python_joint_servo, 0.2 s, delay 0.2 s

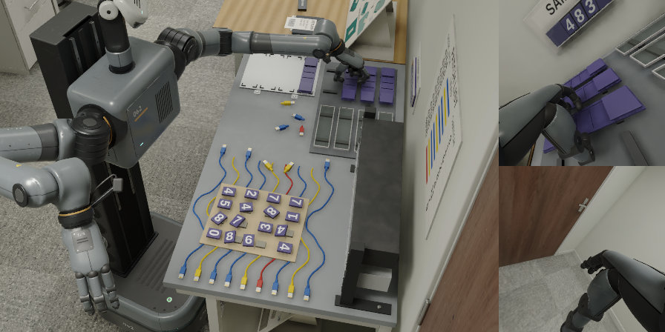R joints 82 144 -68 113 -84 76 -142, 359 -518 313, 0 0 -100, 71 -71 0, 96, tips 17 -13 122, 29 106 123, 6 107 125, -18 107 121. L joints -8 60 17 90 50 -61 17, 486 656 12, 0 1 -100, -90 -43 -1, 27, tips 17 -17 108, 27 -76 109, 6 -44 75, -13 -40 66. Torso joints 562. Base. Camera 902 -933 1296, -31 61 -73, 89 45 -1
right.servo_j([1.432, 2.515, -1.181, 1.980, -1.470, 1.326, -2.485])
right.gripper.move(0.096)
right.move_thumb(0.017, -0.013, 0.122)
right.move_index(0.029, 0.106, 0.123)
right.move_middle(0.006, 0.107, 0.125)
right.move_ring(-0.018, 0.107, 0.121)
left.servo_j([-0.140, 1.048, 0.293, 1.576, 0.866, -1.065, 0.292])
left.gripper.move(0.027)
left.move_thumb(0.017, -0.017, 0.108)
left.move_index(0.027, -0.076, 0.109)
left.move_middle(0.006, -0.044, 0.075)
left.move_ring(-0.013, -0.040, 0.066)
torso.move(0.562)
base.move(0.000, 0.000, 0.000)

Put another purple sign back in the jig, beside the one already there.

right.servo_j([1.433, 2.517, -1.182, 1.980, -1.469, 1.326, -2.487])
left.servo_j([-0.150, 1.061, 0.315, 1.595, 0.879, -1.091, 0.296])
left.gripper.move(0.011)
left.move_thumb(0.018, -0.021, 0.107)
left.move_index(0.027, -0.072, 0.108)
left.move_middle(0.006, -0.044, 0.071)
left.move_ring(-0.013, -0.040, 0.062)
